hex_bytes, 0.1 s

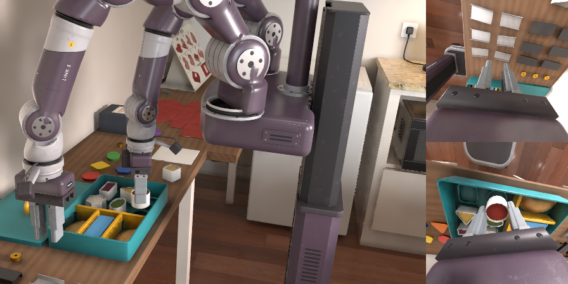R -147 591 1119, 0 100 0, 15 0 -99, 47. L -279 521 812, 1 100 0, -98 1 21, 24. Base. Camera 669, 2 37 93, 100 -6 0

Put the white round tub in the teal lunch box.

7FF7FB8688008008009C9800800800800800800BED800800800
